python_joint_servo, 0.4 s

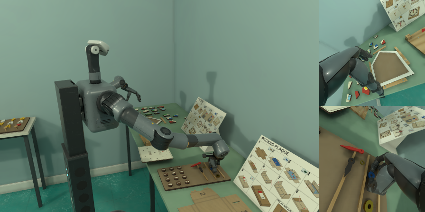R joints 31 57 -36 64 103 -59 -69, 588 -402 9, 1 -1 -100, 51 86 0, 9, tips 17 28 107, 25 63 109, 6 44 66, -13 41 58. L joints -12 53 25 116 61 -76 0, 474 496 214, 0 -1 -100, -100 9 0, 96, tips 17 13 122, 29 -106 123, 6 -107 125, -18 -107 121. Torso joints 707. Base. Camera -281 -1332 830, 46 83 -32, 87 -49 -2
right.servo_j([0.544, 1.001, -0.631, 1.125, 1.791, -1.022, -1.211])
right.gripper.move(0.009)
right.move_thumb(0.017, 0.028, 0.107)
right.move_index(0.025, 0.063, 0.109)
right.move_middle(0.006, 0.044, 0.066)
right.move_ring(-0.013, 0.041, 0.058)
left.servo_j([-0.206, 0.928, 0.435, 2.028, 1.063, -1.329, -0.003])
left.gripper.move(0.096)
left.move_thumb(0.017, 0.013, 0.122)
left.move_index(0.029, -0.106, 0.123)
left.move_middle(0.006, -0.107, 0.125)
left.move_ring(-0.018, -0.107, 0.121)
torso.move(0.707)
base.move(0.000, 0.000, 0.000)

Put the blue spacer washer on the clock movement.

right.servo_j([0.538, 1.020, -0.626, 1.155, 1.792, -1.025, -1.192])
right.gripper.move(0.005)
right.move_thumb(0.017, 0.030, 0.107)
right.move_index(0.025, 0.059, 0.107)
right.move_middle(0.006, 0.044, 0.065)
right.move_ring(-0.013, 0.042, 0.058)
left.servo_j([-0.207, 0.927, 0.436, 2.029, 1.063, -1.329, -0.003])
